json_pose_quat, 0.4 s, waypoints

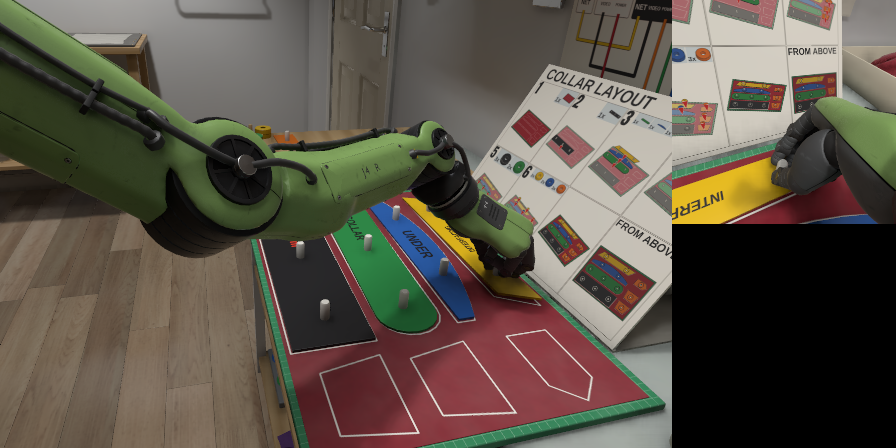R 541 -646 37, 41 -8 -91, -16 -99 1, 4, tips 14 37 125, 24 55 125, 6 58 125, -10 44 56. Base. Camera -101 -584 397, 86 24 -45, 28 -96 3
{"arm": {"position": [0.541, -0.646, 0.037], "rotation": [0.024, 0.974, -0.077, 0.214], "gripper": 0.004, "thumb": [0.014, 0.037, 0.125], "index": [0.024, 0.055, 0.125], "middle": [0.006, 0.058, 0.125], "ring": [-0.010, 0.044, 0.056]}, "base": [0.000, 0.000, 0.000]}

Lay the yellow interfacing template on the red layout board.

{"arm": {"position": [0.541, -0.646, 0.033], "rotation": [0.022, 0.973, -0.077, 0.215], "gripper": 0.000, "thumb": [0.017, 0.048, 0.121], "index": [0.022, 0.050, 0.123], "middle": [0.005, 0.053, 0.123]}}
